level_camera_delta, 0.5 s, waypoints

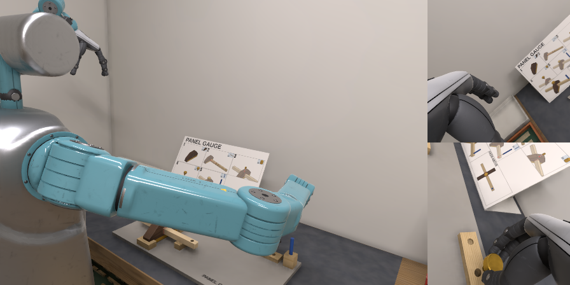R 200 478 818, 0 100 0, -4 0 100, 22, tips 15 29 124, 24 65 125, 6 65 125. L -424 19 1078, 0 100 0, -61 0 -79, 96, tips 15 12 123, 21 -106 124, 4 -106 125. Base. Camera 553, 1 23 97, 100 -4 0

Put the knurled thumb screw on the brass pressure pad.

R457476512500468500485t501515496i499493498m500494498 L500500500 B500500500
